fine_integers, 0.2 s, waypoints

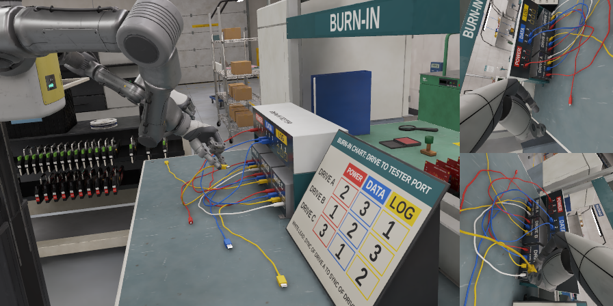R 570 -116 178, 48 -34 -81, 59 81 1, 3, tips 16 37 134, 17 64 136, 7 49 68, -11 47 60. L 510 462 206, 35 45 -82, -80 60 0, 15, tips 15 -29 135, 16 -73 136, 7 -47 80, -11 -44 71. Base. Camera 458 -1206 523, 12 95 -28, 99 -15 -7
57001,-11646,17841,7833,24012,-2483,274,1639,3749,13419,1671,6425,13629,720,4860,6761,-1075,4691,6017,50969,46217,20631,-11446,23031,3569,1482,1492,-2877,13471,1647,-7283,13584,695,-4676,8023,-1076,-4384,7118,0,0,0

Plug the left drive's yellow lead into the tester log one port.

59596,-9114,19253,5723,24529,-1686,0,2136,6237,12428,2170,3823,12529,716,4867,6762,-1073,4697,6016,50961,46225,20638,-11447,23031,3564,1455,1459,-2882,13464,1632,-7310,13583,688,-4690,7988,-1078,-4395,7039,-4,1,0
